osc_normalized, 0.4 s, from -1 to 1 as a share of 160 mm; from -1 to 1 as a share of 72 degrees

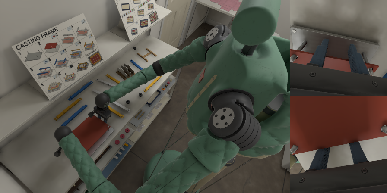R 651 -43 863, 3 6 -100, 90 -43 0, 39. L 767 192 866, -2 -5 -100, 90 -43 0, 41. Base. Camera 389 625 2027, 1 -63 -78, -98 -15 12

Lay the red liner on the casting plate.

[0.004, 0.001, -0.028, 0.000, 0.000, 0.000, 0.28, 0.000, -0.001, -0.024, 0.000, 0.000, 0.000, 0.26, 0.000, 0.000, 0.000]
